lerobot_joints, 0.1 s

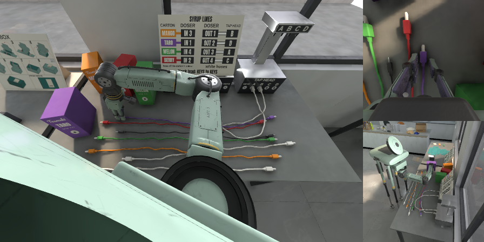R joints -8 86 -84 108 87 -85 3, 436 472 33, -7 20 -98, 93 38 1, 25. Torso joints 614. Base. Head 24 57. Camera 220 29 550, 50 22 -84, 41 -91 0
{"j1.pos": -8.3, "j2.pos": 85.7, "j3.pos": -83.7, "j4.pos": 107.6, "j5.pos": 86.8, "j6.pos": -85.2, "j7.pos": 3.2, "grip.pos": 21, "t1.pos": 613.8, "forward.pos": 0.0, "left.pos": 0.0, "turn_left.pos": 0.0, "pan.pos": 24.0, "tilt.pos": 56.9}

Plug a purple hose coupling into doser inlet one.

{"j1.pos": -8.2, "j2.pos": 85.1, "j3.pos": -84.3, "j4.pos": 107.7, "j5.pos": 86.0, "j6.pos": -84.8, "j7.pos": 3.2, "grip.pos": 21, "t1.pos": 613.8, "forward.pos": 0.1, "left.pos": 0.0, "turn_left.pos": 0.0, "pan.pos": 24.1, "tilt.pos": 56.8}
